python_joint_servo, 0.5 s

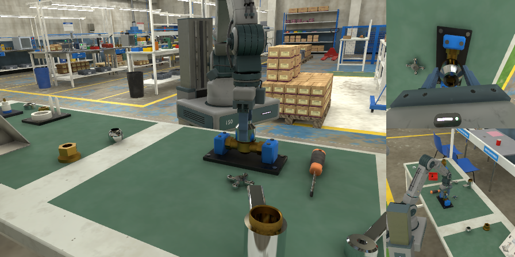R joints 37 26 6 110 -4 44 -68, 459 -254 81, 0 0 -100, -62 78 0, 59. Torso joints 535. Base. Camera 964 -731 325, -80 51 -32, 54 84 -4
arm.servo_j([0.652, 0.459, 0.105, 1.914, -0.068, 0.768, -1.183])
arm.gripper.move(0.059)
torso.move(0.535)
base.move(0.000, 0.000, 0.000)

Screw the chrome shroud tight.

arm.servo_j([0.856, 0.480, 0.362, 1.915, -0.231, 0.785, -2.115])
